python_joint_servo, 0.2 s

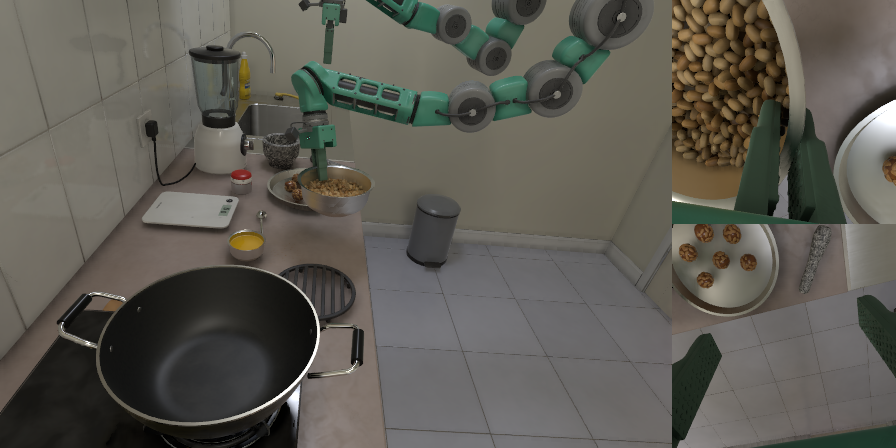R joints -8 18 87 11 113 156 121, 546 -161 384, 0 0 -100, 0 -100 0, 104. L joints -12 22 33 41 39 -141 93, 536 188 138, -18 31 -93, 47 -81 -35, 8. Torso joints 432. Base. Camera 544 1152 593, -5 -86 -51, -100 0 9
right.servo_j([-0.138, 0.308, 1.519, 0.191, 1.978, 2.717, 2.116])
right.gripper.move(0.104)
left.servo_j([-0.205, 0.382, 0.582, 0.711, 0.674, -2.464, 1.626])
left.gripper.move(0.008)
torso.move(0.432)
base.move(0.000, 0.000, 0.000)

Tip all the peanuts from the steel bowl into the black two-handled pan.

right.servo_j([-0.141, 0.318, 1.507, 0.196, 1.982, 2.714, 2.122])
left.servo_j([-0.204, 0.399, 0.576, 0.697, 0.665, -2.473, 1.630])
left.gripper.move(0.000)
base.move(0.007, 0.015, -0.011)
